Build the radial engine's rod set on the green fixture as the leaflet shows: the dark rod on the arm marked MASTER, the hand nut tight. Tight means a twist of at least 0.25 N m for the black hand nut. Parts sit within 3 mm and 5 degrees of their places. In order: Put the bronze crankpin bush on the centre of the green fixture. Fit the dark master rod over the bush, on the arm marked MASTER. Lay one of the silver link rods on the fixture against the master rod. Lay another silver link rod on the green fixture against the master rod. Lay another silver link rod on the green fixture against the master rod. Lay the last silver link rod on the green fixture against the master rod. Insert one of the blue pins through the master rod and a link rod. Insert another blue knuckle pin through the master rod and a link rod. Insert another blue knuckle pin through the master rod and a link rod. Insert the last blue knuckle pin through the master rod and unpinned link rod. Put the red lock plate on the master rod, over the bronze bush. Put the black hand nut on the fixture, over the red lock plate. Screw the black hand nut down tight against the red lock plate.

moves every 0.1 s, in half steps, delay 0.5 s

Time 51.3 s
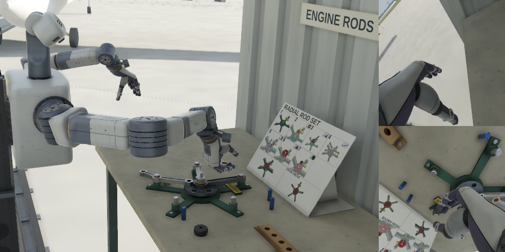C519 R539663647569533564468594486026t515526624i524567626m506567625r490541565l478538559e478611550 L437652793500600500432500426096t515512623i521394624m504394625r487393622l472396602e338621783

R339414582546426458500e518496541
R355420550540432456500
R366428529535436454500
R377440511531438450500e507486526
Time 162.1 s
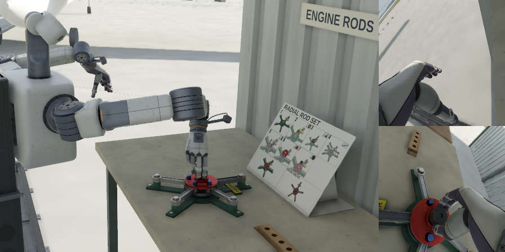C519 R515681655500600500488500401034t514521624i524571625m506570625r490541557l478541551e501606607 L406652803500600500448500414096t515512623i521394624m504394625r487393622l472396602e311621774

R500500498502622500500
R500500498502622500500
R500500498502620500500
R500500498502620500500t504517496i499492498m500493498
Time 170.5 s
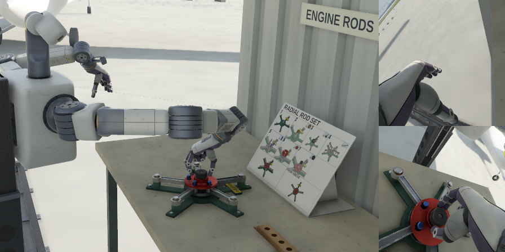C519 R515681656500600501400500508046t515516624i524577625m506577625r490540565l478539560e500614591 L406652803500600500448500414096t515512623i521394624m504394625r487393622l472396602e311621774

R500500500500502500500t501510499i500497500m500496499r500500499l501501499
R500500500500514500500t501520496i499493498m500492497r500500497l501500497
R500500500500528500500t502529492i498487497m499487495
R500500500500540500500r500500497l501500497
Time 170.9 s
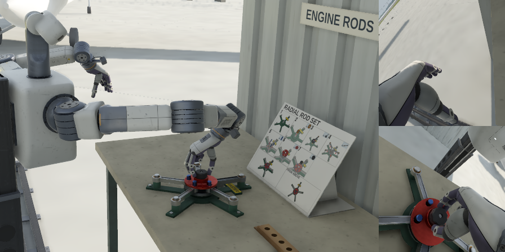C519 R515681656500600501402500479038t515519624i524572625m506571625r490540566l478539560e501613597 L406653803500600500448500414096t515512623i521394624m504394625r487393622l472396602e311621774

R500500500500546500500t504528492i498486497m499485495r500500497l501500497
R500500502500550500500t506528492r500500497
R500500502500550500500t507528492r500500497l500500498
R500500502500552500500t508528492r500500497l500500498
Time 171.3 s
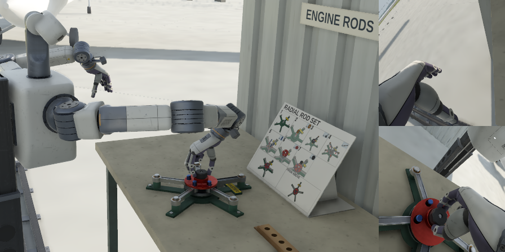C519 R515681656500600501402500481036t515520624i524571625m506570625r490540565l479539559e501613597 L406653803500600500448500414096t515512623i521394624m504394625r487393622l472396602e311621774

R500500500500552500500
R500500502502552500500t509529492r500501498l500501498
R500500500502552500500
R500500500500550500500t512529492
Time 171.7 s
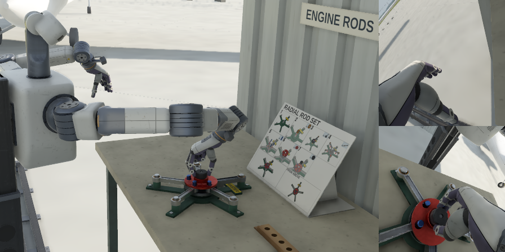C519 R515681656500600500401500514033t511521624i524570625m506569625r490540561l479539555e500614589 L406652803500600500448500414096t515512623i521394624m504394625r487393622l472396602e311621774

R500500500500550500500r499501499l500501499e482494455
R502500500500548500500t515529492
R500500500502542500500
R500500498500526500500t516529491r500501499l500501499
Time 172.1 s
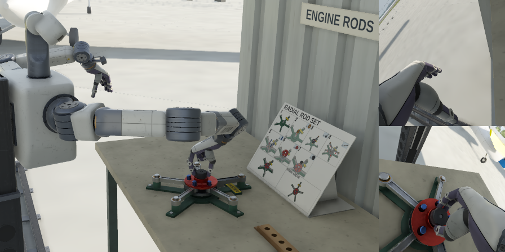C519 R515681656500600500409500542033t510521624i524569625m506569625r491540558l479539553e498614583 L406652803500600500448500414096t515512623i521394624m504394625r487393622l472396602e311621774

R498500498500512500500
Rt518529491i497487496r500502499
hold
hold
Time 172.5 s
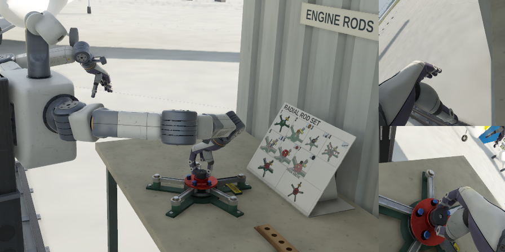C519 R515681656500600500427500568032t508522624i524569625m506569625r490541557l478541552e495613575 L406653803500600500448500414096t515512623i521394624m504394625r487393622l472396602e311621774

Rt519529491i497486496
hold
Rt516528491m500488495
Rt509514498i498493499m500494498
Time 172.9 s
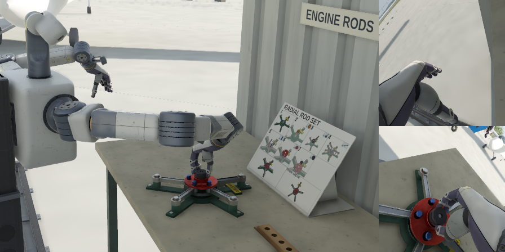C519 R516681656500600501435499576031t508522624i525569625m505568625r490542556l478542551e494613572 L406653803500600500448500414096t515512623i521394624m504394625r487393622l472396602e311621774

Rt499500500i500501500m500501500
Rt500498500i500502500m500502500
Rt500496500i500504500m500504500
Rt504491500i500510500m500511500r500499502l500499502
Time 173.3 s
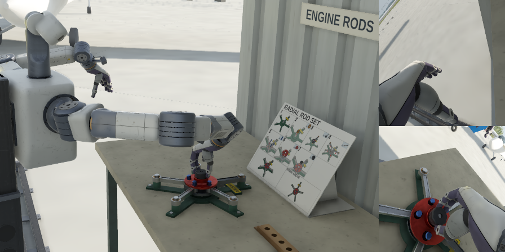C519 R516681656500600501435499576031t509522624i525569625m505568625r490543556l478542551e494613572 L406653803500600500448500414096t515512623i521394624m504394625r487393622l472396602e311621774

Rt506492500i499509500m501512500r500499504l500499503
Rt506495500i499505500m501508500r500497505l501498506
Rt504500500m501502500r500499506l500499504
Rm500499500
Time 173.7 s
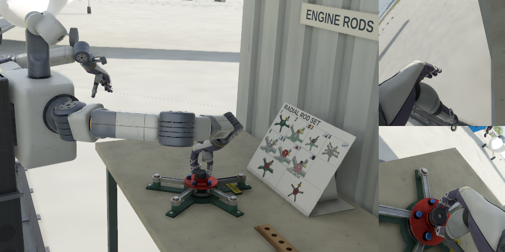C519 R515681656500600501435499576035t507520624i525571625m505569625r490543556l478542551e494613572 L406653803500600500448500414096t515512623i521394624m504394625r487393622l472396602e311621774

Rr500501504l500500502
Rm500499500r500500502
Rr500500502
Rl501500502
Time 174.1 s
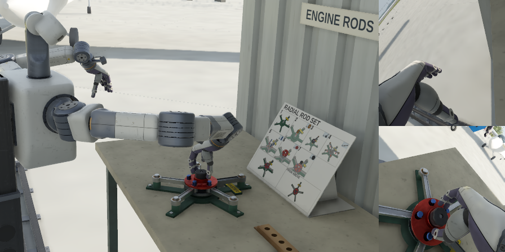C519 R515681656500600500435500576053t513512624i524580625m506581625r490541559l478540554e494614572 L406652803500600500448500414096t515512623i521394624m504394625r487393622l472396602e311621774

Rr500499501
hold
R500494500l500499501
R500468498500498500500
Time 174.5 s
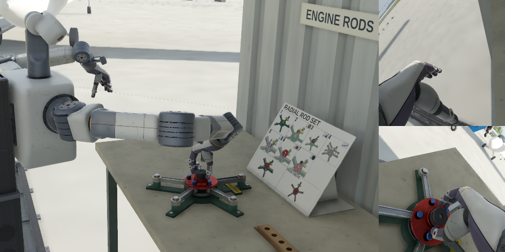C519 R515681656500600500435500576051t515514624i524579625m506580625r490541565l478540558e494613572 L406652803500600500448500414096t515512623i521394624m504394625r487393622l472396602e311621774

R502444496500492500500
R505440490500480500500
R507454486500466500500
R509474482500460500500
R509486482500458500500
R509492480498458500500
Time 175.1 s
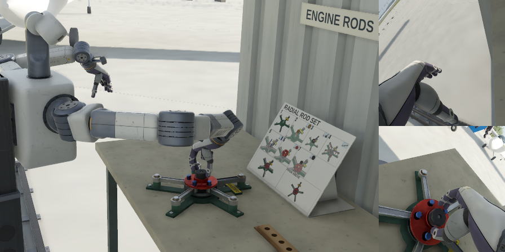C519 R515678656500600501435500576051t515514624i524579625m506580625r490540566l479539560e494613572 L406652803500600500448500414096t515512623i521394624m504394625r487393622l472396602e311621774

R507490482498456500500e510492531
R507492480498456500500e510492531
R507492482500456500500e508490528
R509492480500456500500
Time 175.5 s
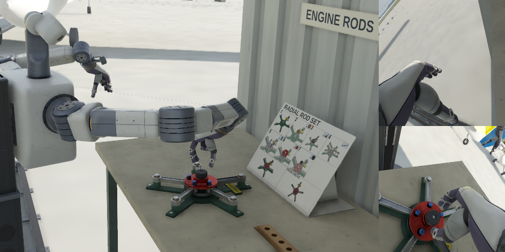C519 R517670653500600501420500560051t515514624i524579625m506580625r490540566l478539560e495611574 L406652803500600500448500414096t515512623i521394624m504394625r487393622l472396602e311621774

R509490482500458500500
R509490480498458500500
R507492482498458500500
R509492482498458500500
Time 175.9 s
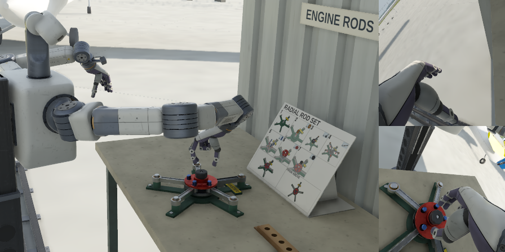C519 R518668649500600500406500535051t515514624i524579625m506580625r490540566l478539560e496610579 L406652803500600500448500414096t515512623i521394624m504394625r487393622l472396602e311621774

R509492482500456500500
R509490480500456500500
R507492480500458500500
R507492480498458500500
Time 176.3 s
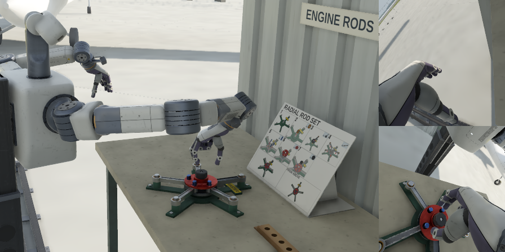C519 R520666646500600501400500507051t515514624i524579625m506580625r490540566l478539560e498608583 L406652803500600500448500414096t515512623i521394624m504394625r487393622l472396602e311621774

R507492482498458500500e499478514
R509490482498456500500e497472514
R509490482500456500500e496472508
R509490480500458500500e496478504
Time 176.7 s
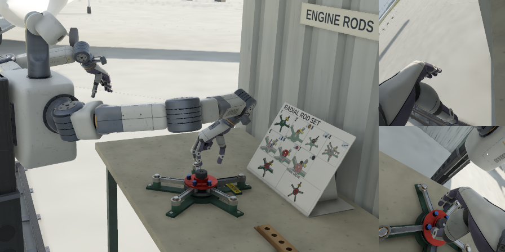C519 R521664642500600501403500474051t515514624i524579625m506580625r490540566l478539560e499608587 L406652803500600500448500414096t515512623i521394624m504394625r487393622l472396602e311621774

R509490480500458500500e494474502
R507492480500458500500e492470502
R507492480498456500500e492474500
R507490482498456500500e492478496
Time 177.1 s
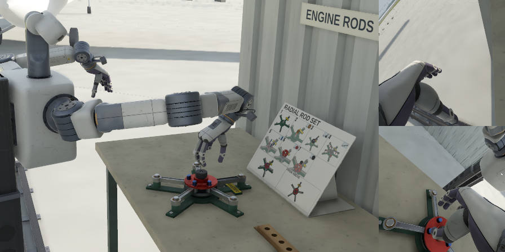C519 R523663638500600500413500451051t515514624i524579625m506580625r490540566l478539560e499605589 L406653803500600500448500414096t515512623i521394624m504394625r487393622l472396602e311621774

R509490482500456500500e492482492
R509492480500458500500e493486488
R509492480500458500500e491486483
R507490480500458498500e491490479
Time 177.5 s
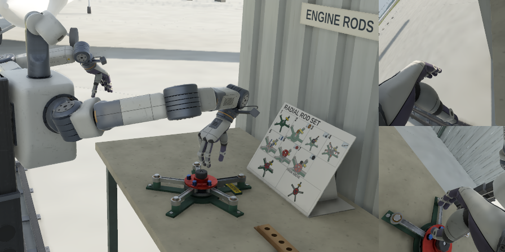C519 R525661634499600500433500426051t515514624i524579625m506580625r490540566l478539560e497599589 L406653803500600500448500414096t515512623i521394624m504394625r487393622l472396602e311621774

R509490482500458498500
R509490482500458500500
R509490482500458500500
R507492480500456500500
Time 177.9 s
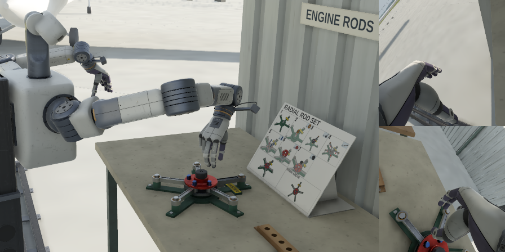C519 R526659631499600500454500411051t515514624i524579625m506580625r490540566l478539560e496596588 L406653803500600500448500414096t515512623i521394624m504394625r487393622l472396602e311621774

R507492480500458500500
R507492480500458500500
R509490482500458500500
R509490482500456500500
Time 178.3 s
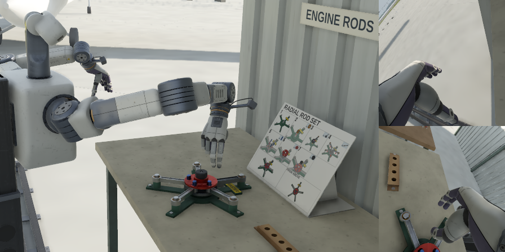C519 R528657627500600500481500402051t515514624i524579625m506580625r490540566l478539560e494595584 L406652803500600500448500414096t515512623i521394624m504394625r487393622l472396602e311621774

R509490480500456500500
R507492480500458498500e480502457
R507492480500458498500e480506457
R507492480500458500500e480516455
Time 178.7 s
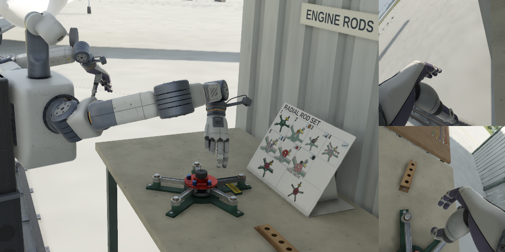C519 R529656624500600500509500400051t515514624i524579625m506580625r490540566l478539560e492595577 L406652803500600500448500414096t515512623i521394624m504394625r487393622l472396602e311621774

R507492482500460500500e482524457
R507492484500466500500
R507494488500472500500
R502498494500484500500
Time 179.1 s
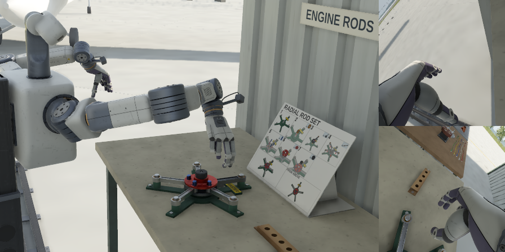C519 R531654620500600500537500407051t515514624i524579625m506580625r490540566l478539560e489596570 L406652803500600500448500414096t515512623i521394624m504394625r487393622l472396602e311621774

hold
R500500500
hold
hold
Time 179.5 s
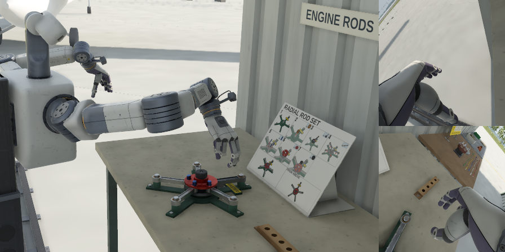C519 R532652617500600500559500419051t515514624i524579625m506580625r490540566l478539560e485599562 L406652803500600500448500414096t515512623i521394624m504394625r487393622l472396602e311621774

hold
hold
hold
hold
